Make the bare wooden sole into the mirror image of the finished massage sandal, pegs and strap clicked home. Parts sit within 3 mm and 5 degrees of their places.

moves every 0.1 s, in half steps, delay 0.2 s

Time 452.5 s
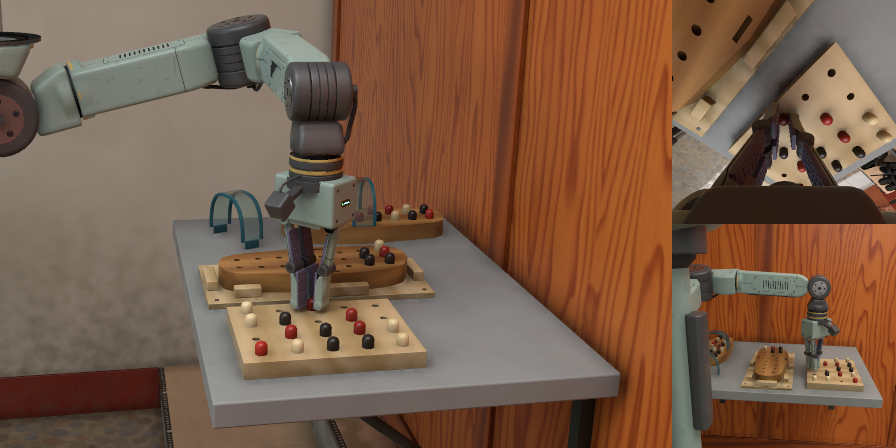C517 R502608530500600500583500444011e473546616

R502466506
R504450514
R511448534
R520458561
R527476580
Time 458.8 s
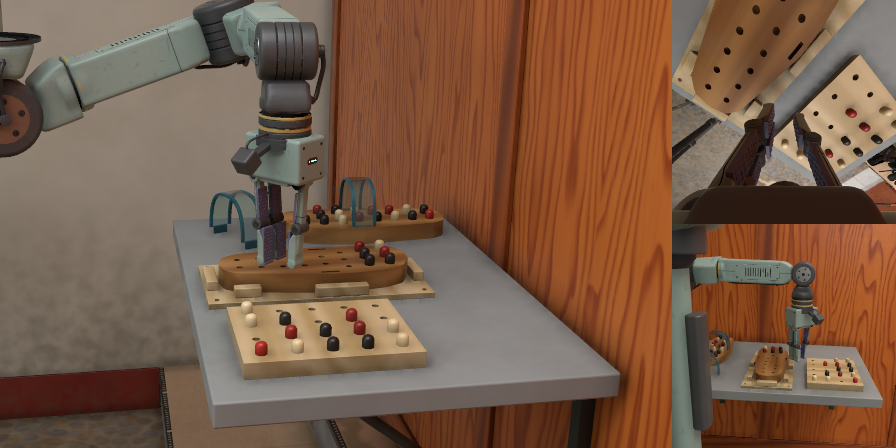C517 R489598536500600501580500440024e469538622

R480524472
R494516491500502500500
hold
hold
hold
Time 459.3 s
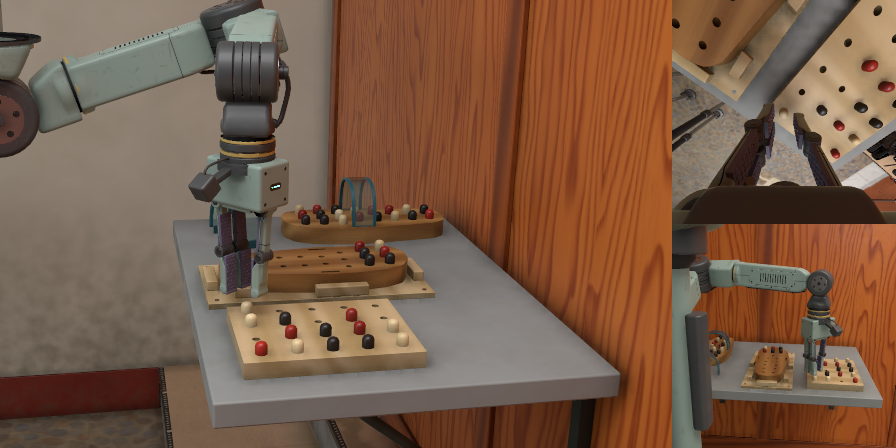C517 R482603526500600500579500439024e471540616

hold
hold
R502514499
R502524499
R500524500
R500516500
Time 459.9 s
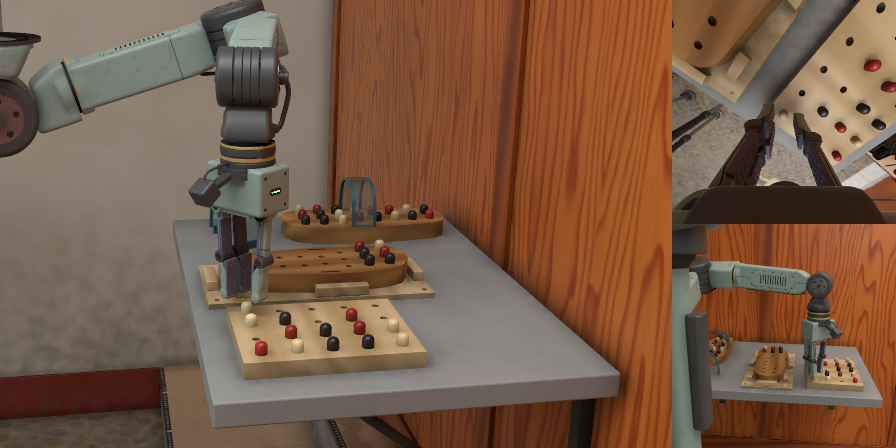C517 R482605526500600500579500439024e472541616

R500510500
hold
hold
R500500500500500500476
hold
hold
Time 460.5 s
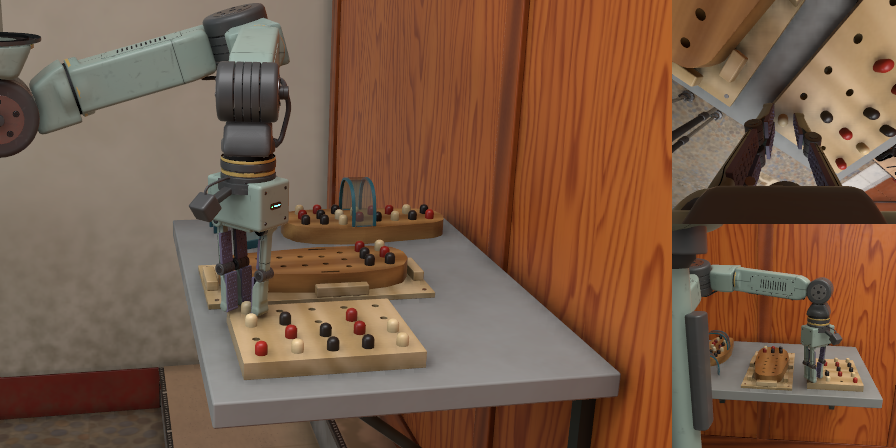C517 R482608526500600500579500439024e472542616

hold
hold
hold
hold
hold
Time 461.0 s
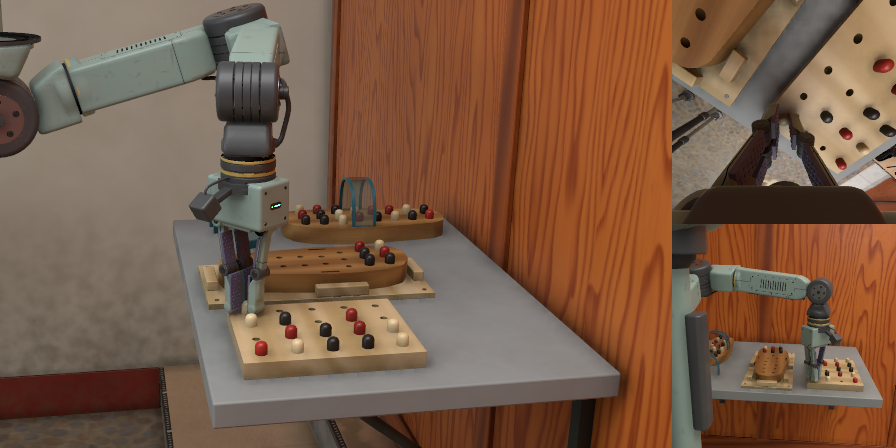C517 R482608526500600500579500439012e472542616

R500498500
R500488500
R500476500
R506458507
R514446515
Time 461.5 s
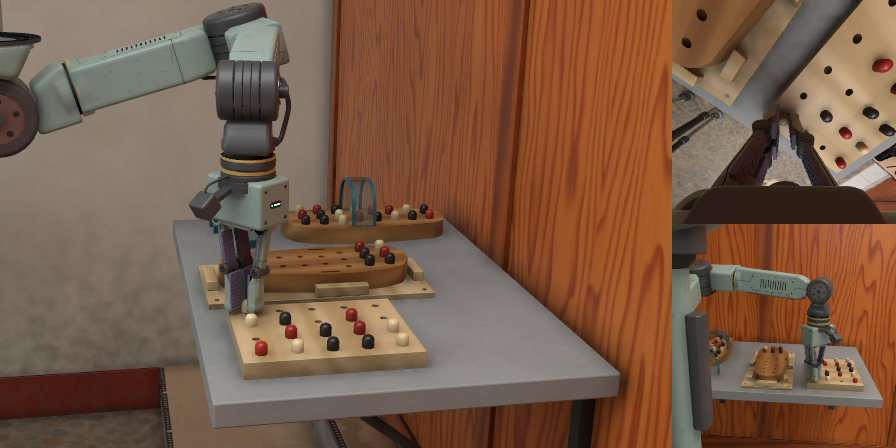C517 R482606526500600500579500439011e472541616

R532450535
R547466554
R556482564
R558494564
R560500565
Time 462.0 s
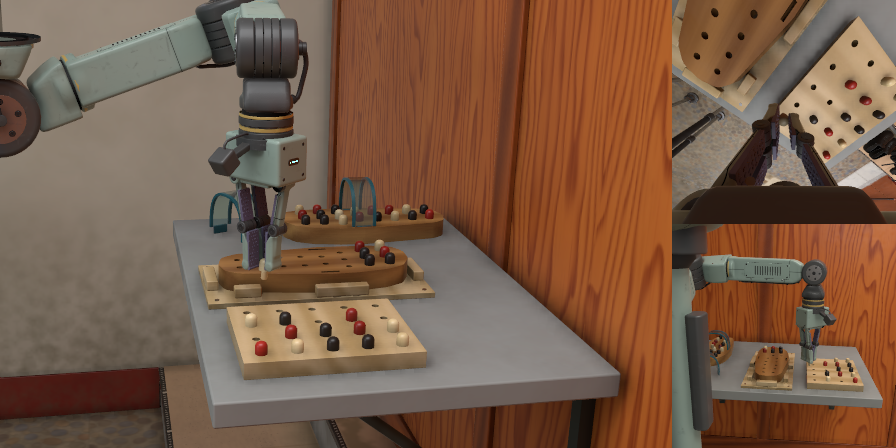C517 R490595535500600500579500439011e468538624

R559502567
R558502565
R558504564
R549510555
R541518547
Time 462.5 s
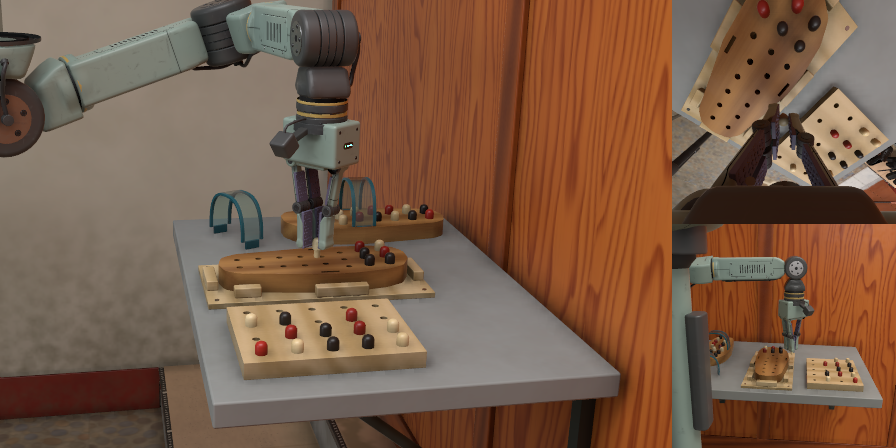C517 R506595553500600500579500439011e465541634

R524518527
R511514512
R502508501
R500504500
R500502500
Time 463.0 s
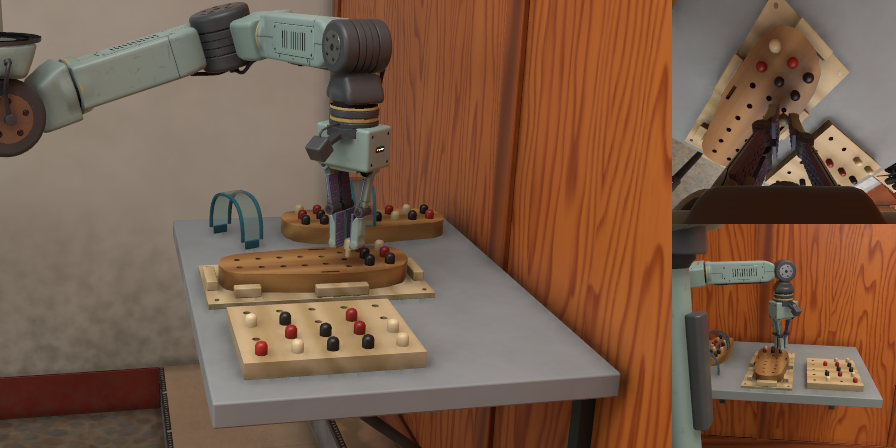C517 R513599561500600500579500439011e464543637

hold
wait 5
R500506500
R502512499
R502516499
R500514500
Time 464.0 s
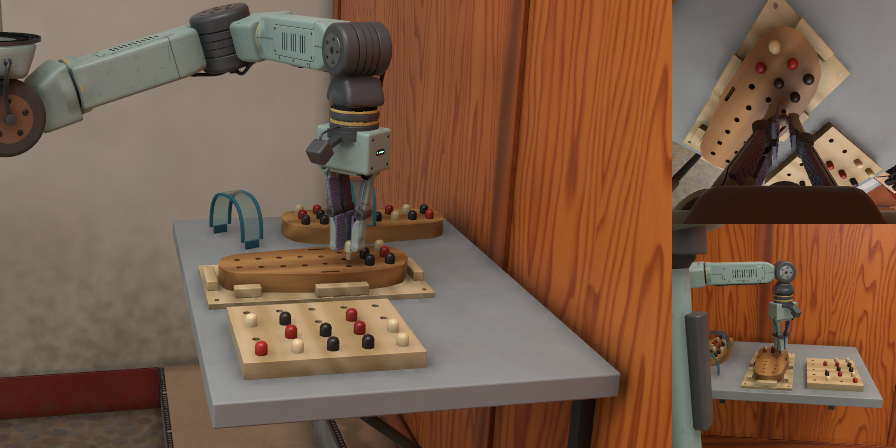C517 R513600561500600500579500439011e464544637

R498518501
R500522500
R500526500
R499528498
R499528498
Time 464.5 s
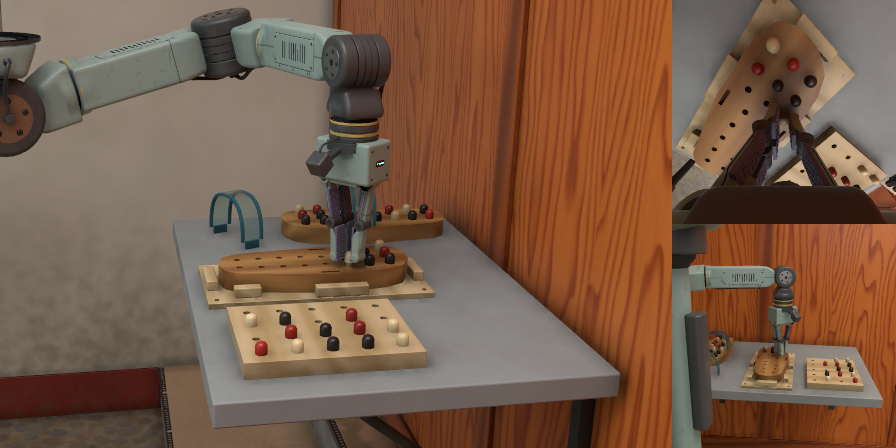C517 R513603561500600500579500439011e465546637

R500518500
R500508500
R500500500
R500496500
R500494500
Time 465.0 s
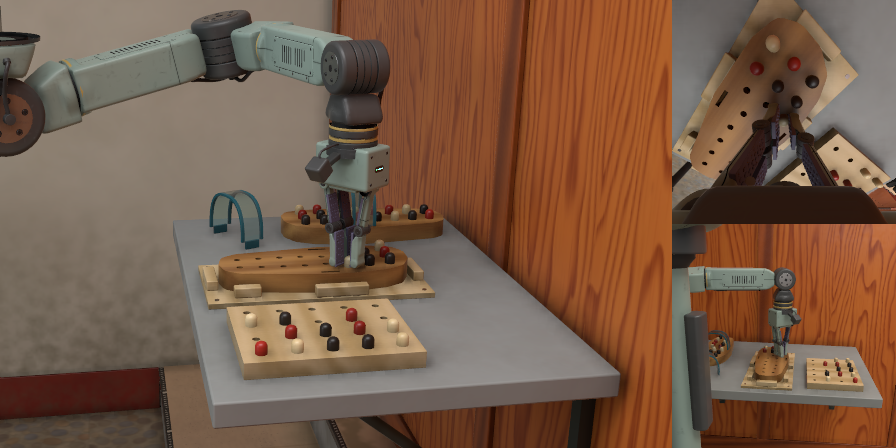C517 R513605561500600500579500439011e465546637

hold
hold
R500496500
hold
hold
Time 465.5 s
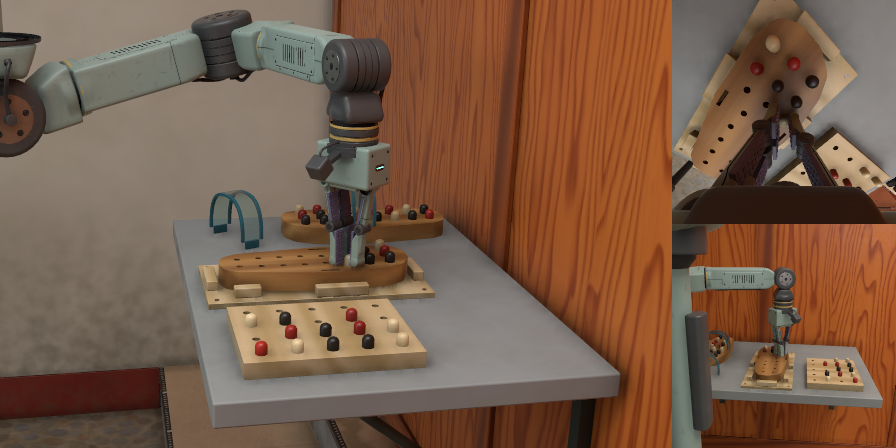C517 R513604561500600500579500439011e465546637

hold
R500502500
R500504500500500500510
R500504500500500500508
hold
hold
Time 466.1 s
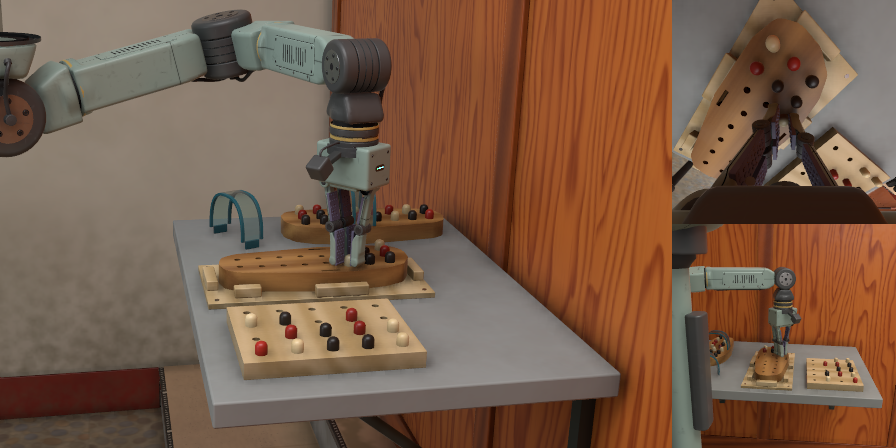C517 R513604561500600500579500439013e465546637

R500498500
R500486500
R497474495
R483470475500498500500
R469474452500498500505
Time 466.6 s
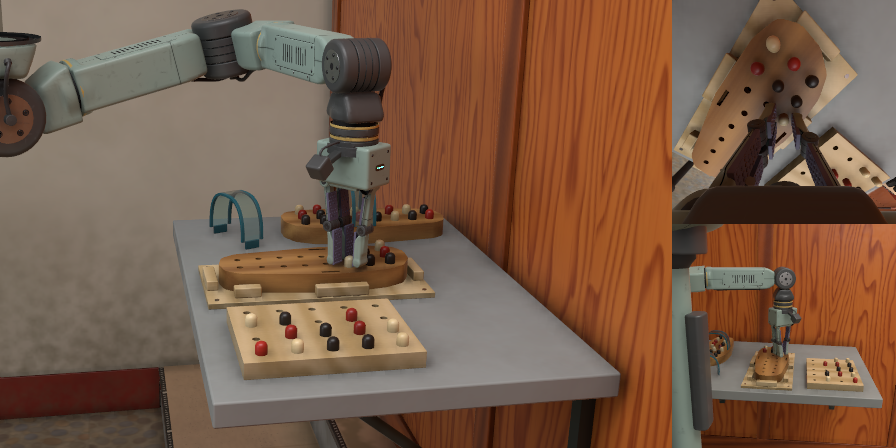C517 R513602561500600500579500439019e465545637

R458484434500498500500
R452492428500496500500
R449498424
R451500424501498502500
R451500422501496502500
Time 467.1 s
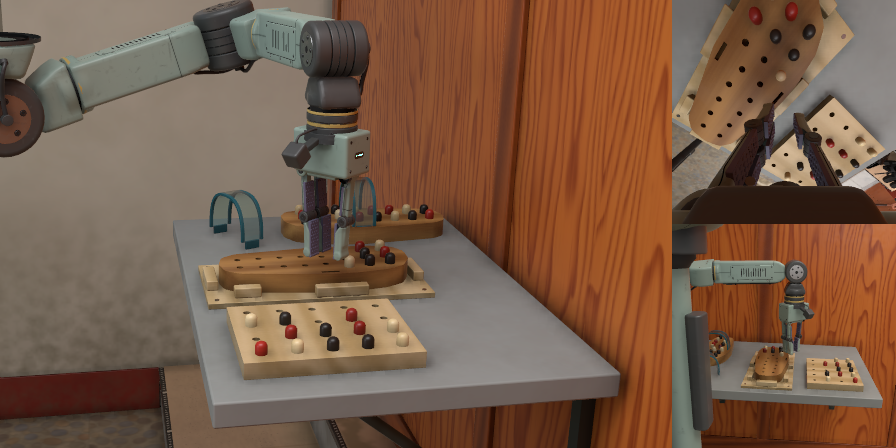C517 R503598546501600500580500441024e468541628

R449500424
R449502424498498501500
R452506426498498501500
R459514436500496500500
R469522452
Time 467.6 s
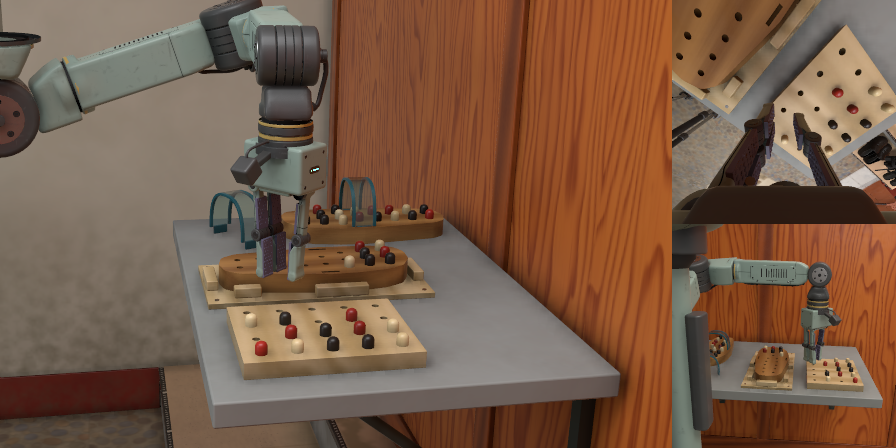C517 R490598525500600500582500443024e472539612

R483522473498498501500
R493518489
hold
R500502500
hold
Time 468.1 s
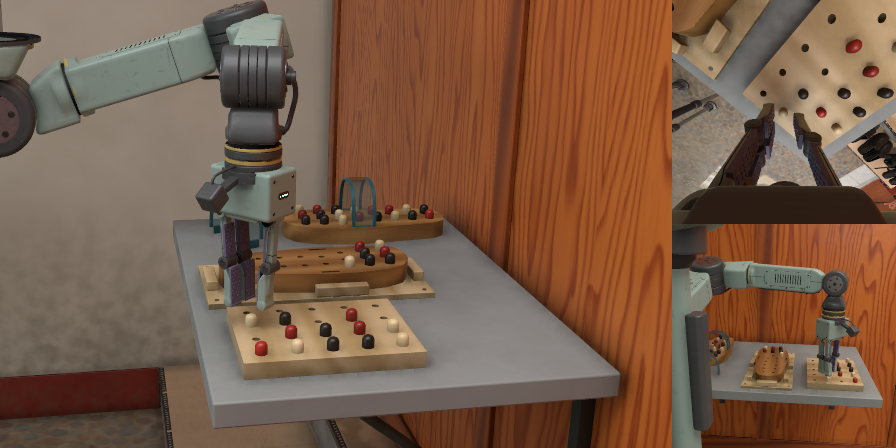C517 R484603516500600500583500444024e474541606

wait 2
R500512500
R500524500
R500524500
R500516500
R500508500
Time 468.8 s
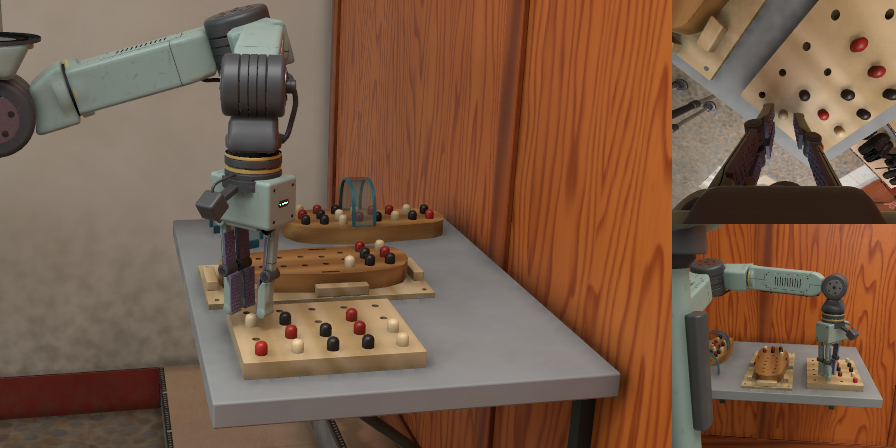C517 R484606516500600500583500444024e474542606

R500504500
R500502500
R500502500500500500476
hold
hold
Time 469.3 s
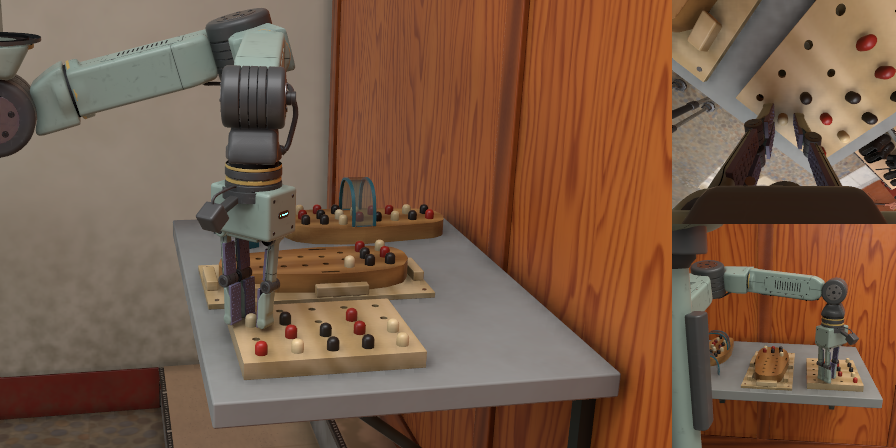C517 R484608516500600500583500444024e474543606

hold
hold
hold
hold
hold
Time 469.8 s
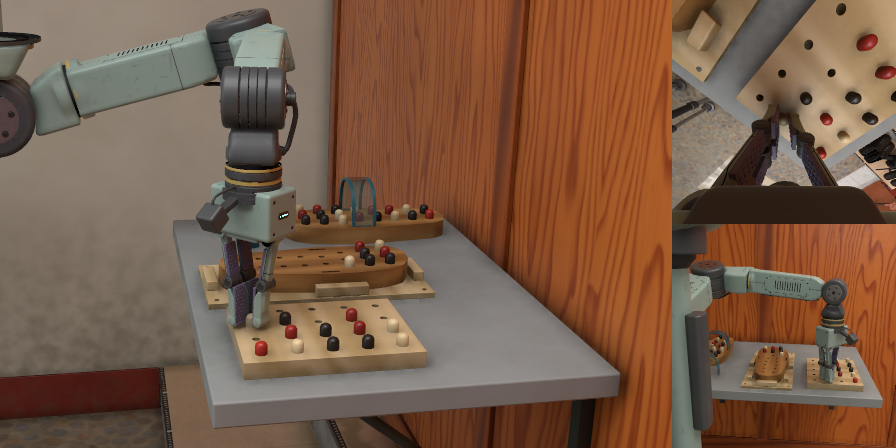C517 R484608516500600500583500444012e474543606

R500498500
R500488500
R501474502
R504456509
R511446518
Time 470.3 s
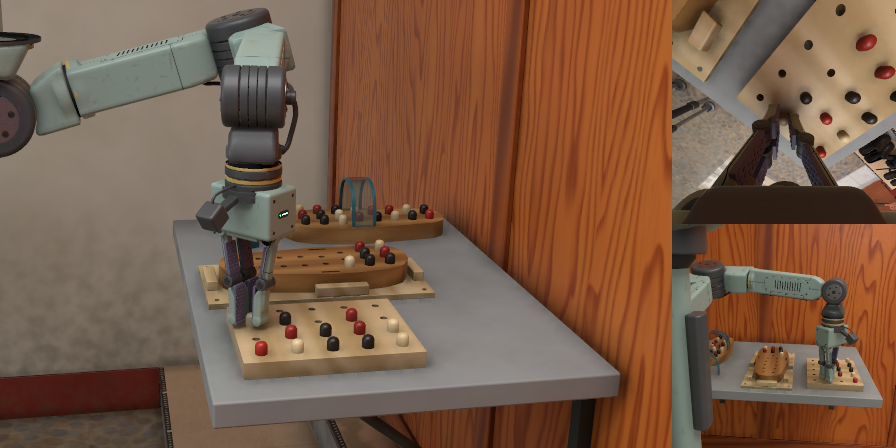C517 R484606516500600500583500444011e474542607

R523452542
R535466563
R541482580
R541496580
R544500582
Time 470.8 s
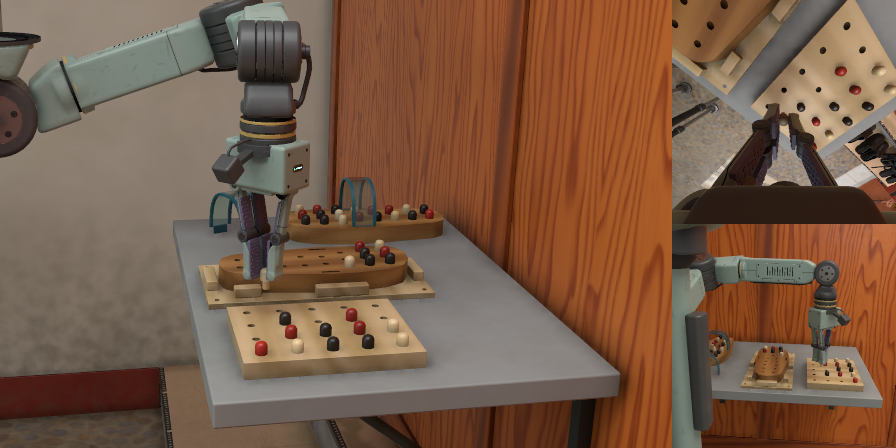C517 R490595527500600499583500444011e470538618

R543500580
R543500580
R544502582
R544502582
R543504580
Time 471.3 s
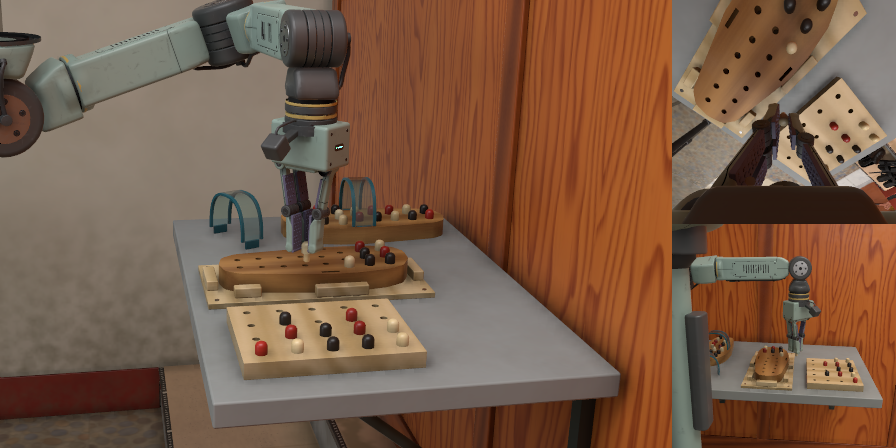C517 R502595549499600499583500444011e465540633

R537510569
R529518555
R517518533
R507514513
R503508503
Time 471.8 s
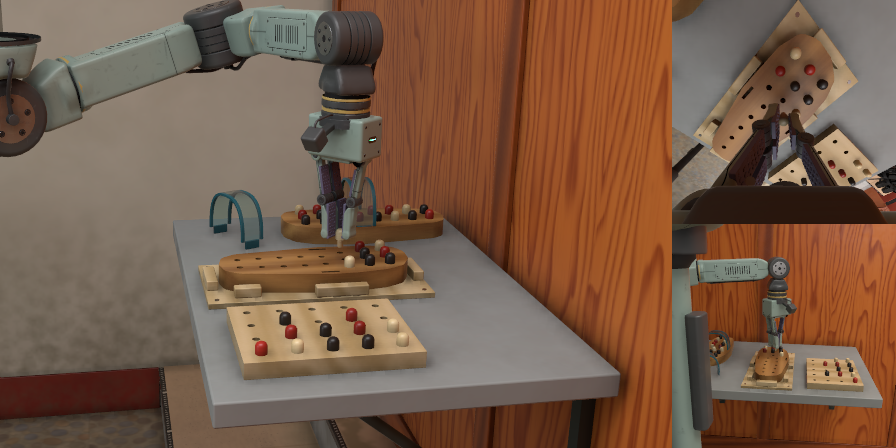C517 R511597567499600499583500444011e461543642

R500504500
hold
hold
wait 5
R500508500
R499514498
